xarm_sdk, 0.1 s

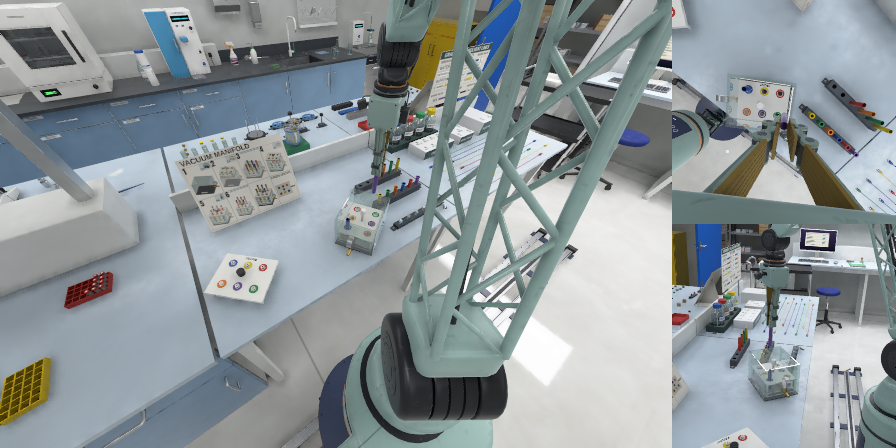R 532 -314 281, 2 -1 -100, 56 -83 2, 14. Base. Head -33 48. Camera 46 168 727, 57 -36 -74, -54 -84 0
arm.set_servo_cartesian([532.0, -313.9, 280.8, 178.7, -0.4, 34.0])
arm.set_gripper_position(68)
base.move(0.0, 0.0, 0.0)
head.move(-32.5, 47.8)

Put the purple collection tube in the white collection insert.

arm.set_servo_cartesian([492.3, -285.1, 286.8, 180.0, 0.0, 34.0])
arm.set_gripper_position(0)
